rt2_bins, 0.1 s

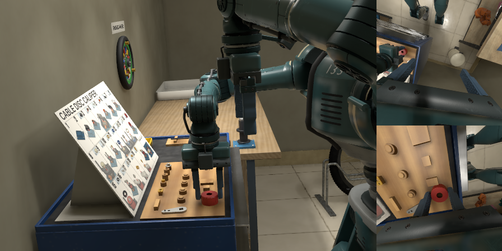R 396 -19 33, 0 0 -100, -100 7 0, 42. L 326 183 263, 0 0 -100, 0 100 0, 110. Base. Camera 419 953 466, 1 -97 -26, -100 1 -8

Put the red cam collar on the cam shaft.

0 128 128 128 128 128 128 189 128 128 128 128 128 128 0 128 128 128
